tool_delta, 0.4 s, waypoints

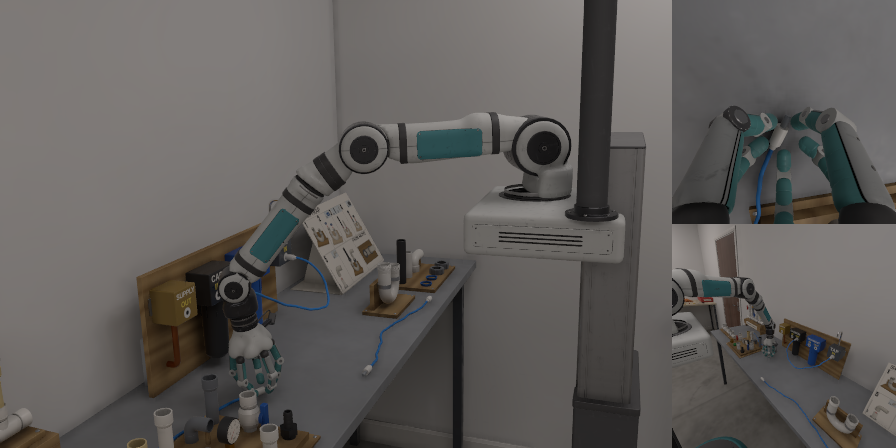R -197 684 1414, 16 98 8, 15 6 -99, 37, tips 0 -26 147, 25 -8 147, 16 21 147, -16 22 147, -26 -9 147. Base. Camera 711, -1 22 98, 100 4 0

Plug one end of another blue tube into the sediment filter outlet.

R501502443500500501499t500500500i500499500m500501500r500500500l501500499 B500500500
